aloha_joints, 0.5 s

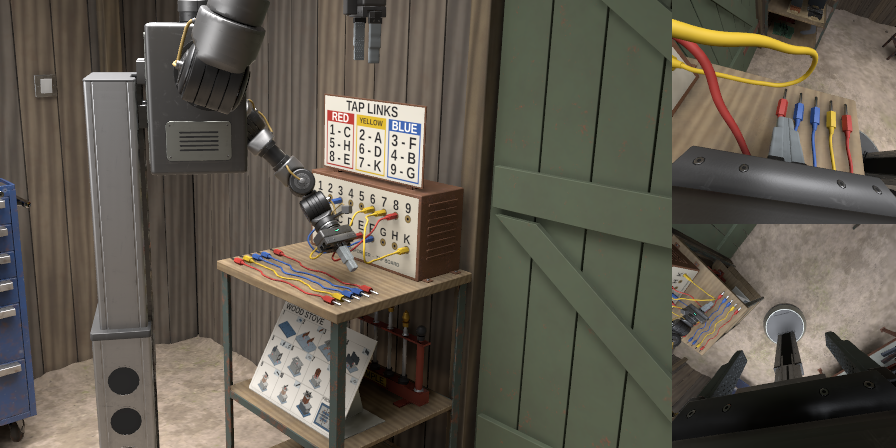R joints 161 9 -124 113 -40 57 -161, 379 -77 1444, 0 0 -100, 0 -100 0, 110. L joints 30 58 -75 78 -16 20 -142, 465 360 861, 38 -65 -66, -86 -50 0, 0. Torso joints 930. Base. Camera 1 -1576 1510, 20 94 -26, 98 -21 2
[0.529, 1.021, -1.310, 1.368, -0.282, 0.351, -2.471, 0.00, 2.809, 0.158, -2.158, 1.976, -0.699, 0.989, -2.809, 1.00, 0.930, 0.000, 0.000, 0.000]

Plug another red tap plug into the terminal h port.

[0.533, 0.966, -1.323, 1.258, -0.277, 0.430, -2.508, 0.00, 2.808, 0.157, -2.159, 1.974, -0.699, 0.989, -2.809, 1.00, 0.930, 0.000, 0.000, 0.000]
